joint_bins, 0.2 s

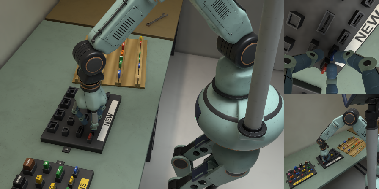R joints -35 29 99 -6 45 -141, 401 294 69, 0 0 -100, -100 0 0, 17, tips 0 -23 147, 12 6 147, -12 7 147. Torso joints 273. Base. Camera 150 1034 864, 10 -75 -65, -98 -19 7

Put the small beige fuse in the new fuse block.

128 126 128 128 130 129 31 128 128 128 128 128 128 128 128 128 128 128 128 128
